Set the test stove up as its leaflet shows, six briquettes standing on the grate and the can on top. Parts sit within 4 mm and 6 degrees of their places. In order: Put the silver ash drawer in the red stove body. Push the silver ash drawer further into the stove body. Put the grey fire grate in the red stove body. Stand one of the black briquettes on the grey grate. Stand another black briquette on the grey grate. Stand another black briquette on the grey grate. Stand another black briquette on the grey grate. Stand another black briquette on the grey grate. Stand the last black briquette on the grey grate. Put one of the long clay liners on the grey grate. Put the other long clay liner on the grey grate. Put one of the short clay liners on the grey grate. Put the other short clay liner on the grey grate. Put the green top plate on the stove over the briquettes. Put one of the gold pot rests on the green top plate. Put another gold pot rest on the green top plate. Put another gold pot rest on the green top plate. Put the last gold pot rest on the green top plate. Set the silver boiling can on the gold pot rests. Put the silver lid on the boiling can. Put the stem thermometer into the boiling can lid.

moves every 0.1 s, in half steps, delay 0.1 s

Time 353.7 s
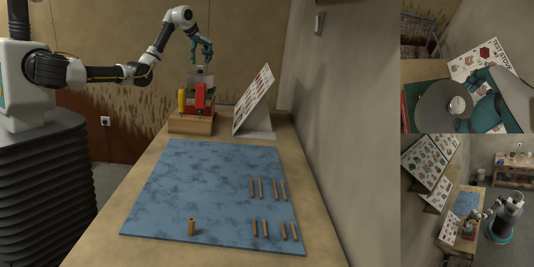C523 R505550586501600500581499559056t515511625i524583626m506582625r490540566l478539560e440558540

R497472499
R497486499
hold
hold
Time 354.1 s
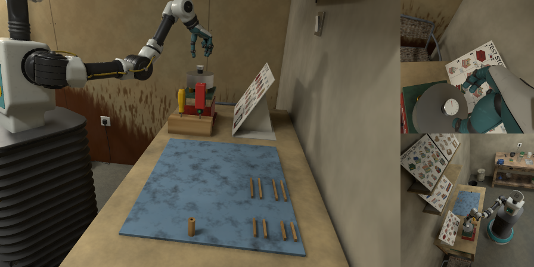C523 R505544586501600500581499559056t515511625i524583626m506582625r490540566l478539560e441552541

hold
hold
hold
hold
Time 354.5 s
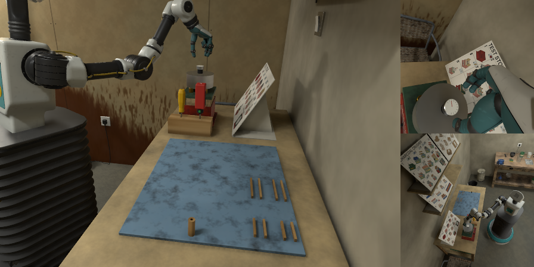C523 R505544586501600500581499559056t515511625i524583626m506582625r490540566l478539560e441552541

hold
hold
hold
hold
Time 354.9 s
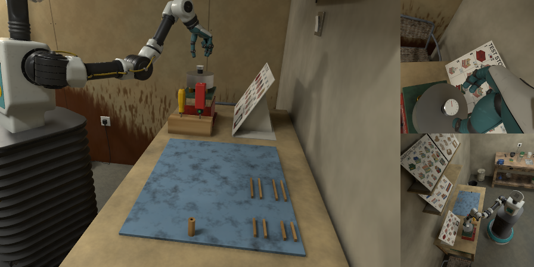C523 R505544586501600500581499559056t515511625i524583626m506582625r490540566l478539560e441553541

done
